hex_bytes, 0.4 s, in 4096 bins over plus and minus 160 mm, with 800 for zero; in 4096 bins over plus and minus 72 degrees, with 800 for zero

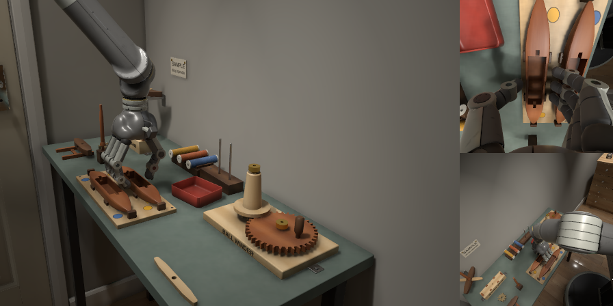R -235 404 943, -3 100 -3, -81 -4 -59, 54, tips 0 -38 176, 30 38 178, 0 38 178, -30 39 178. Camera 454, 1 34 94, 100 -3 0

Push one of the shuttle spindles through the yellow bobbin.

8068096B7800800800A8A8008008008007F47FF8007E47FF8007D8804
